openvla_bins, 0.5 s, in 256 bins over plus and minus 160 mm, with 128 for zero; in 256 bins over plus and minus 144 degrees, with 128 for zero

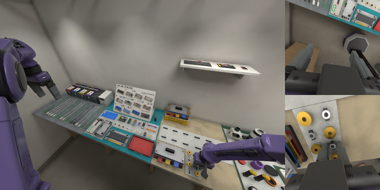R 357 463 619, 0 80 60, 94 21 -27, 24. L -479 2 490, 0 80 60, 98 13 -17, 94. Base. Camera 765, 0 -80 -60

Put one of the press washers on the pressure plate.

128 129 128 128 128 128 65 128 128 128 128 128 128 255 128 128 128
